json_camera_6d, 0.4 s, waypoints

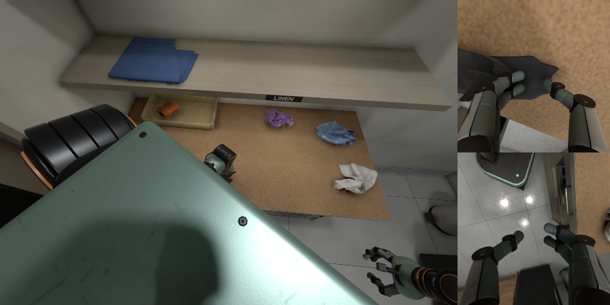R 448 359 540, -5 39 92, 27 -88 39, 32, tips 0 -25 145, 12 24 147, -12 24 146. L -26 125 853, -4 48 88, 93 -31 21, 30, tips 0 25 145, 12 -23 147, -12 -23 147. Base. Head 40 62. Camera 1633, 0 -47 -88
{"right": {"position": [0.448, 0.359, 0.540], "rotation": [-0.961, -0.271, 0.058, 0.272, -0.881, 0.387], "gripper": 0.032, "thumb": [0.000, -0.025, 0.145], "index": [0.012, 0.024, 0.147], "middle": [-0.012, 0.024, 0.146]}, "left": {"position": [-0.026, 0.125, 0.853], "rotation": [-0.372, -0.821, 0.433, 0.927, -0.311, 0.209], "gripper": 0.030, "thumb": [0.000, 0.025, 0.145], "index": [0.012, -0.023, 0.147], "middle": [-0.012, -0.023, 0.147]}, "base": [0.000, 0.000, 0.000], "head": [0.697, 1.080]}

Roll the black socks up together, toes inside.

{"right": {"position": [0.448, 0.359, 0.540], "rotation": [-0.961, -0.271, 0.058, 0.272, -0.881, 0.387], "gripper": 0.032, "thumb": [0.000, -0.025, 0.145], "index": [0.012, 0.024, 0.147], "middle": [-0.012, 0.025, 0.147]}, "left": {"position": [-0.026, 0.127, 0.857], "rotation": [-0.372, -0.821, 0.432, 0.927, -0.311, 0.208], "gripper": 0.030, "thumb": [0.000, 0.025, 0.145], "index": [0.012, -0.024, 0.146], "middle": [-0.012, -0.023, 0.147]}, "base": [0.000, 0.000, 0.000], "head": [0.696, 1.080]}
